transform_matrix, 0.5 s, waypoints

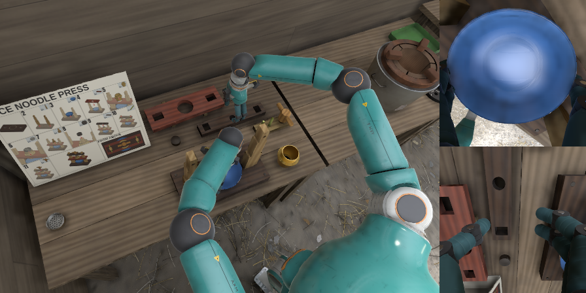R 627 -304 139, 0 2 -100, -95 32 0, 56, tips 0 -37 145, 12 36 147, -12 36 146. L 505 -129 74, 0 0 -100, 39 -92 0, 126, tips 0 76 145, 12 -77 145, -12 -76 145. Base. Camera 316 211 1020, 25 -38 -89, -73 -68 9
right matrix: -0.324 -0.946 0.005 0.627 -0.946 0.324 0.018 -0.304 -0.018 0.001 -1.000 0.139; gripper: 0.056; thumb: 0.000 -0.037 0.145; index: 0.012 0.036 0.147; middle: -0.012 0.036 0.146
left matrix: 0.922 0.388 0.001 0.505 0.388 -0.922 0.002 -0.129 0.001 -0.001 -1.000 0.074; gripper: 0.126; thumb: 0.000 0.076 0.145; index: 0.012 -0.077 0.145; middle: -0.012 -0.076 0.145
base: 0.000 0.000 0.000

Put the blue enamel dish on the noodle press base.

right matrix: -0.324 -0.946 0.004 0.628 -0.946 0.324 0.018 -0.304 -0.018 0.002 -1.000 0.139; gripper: 0.055; middle: -0.012 0.036 0.147
left matrix: 0.924 0.382 0.003 0.505 0.382 -0.924 0.002 -0.129 0.004 -0.001 -1.000 0.080; thumb: 0.000 0.090 0.136; index: 0.012 -0.087 0.138; middle: -0.012 -0.088 0.138
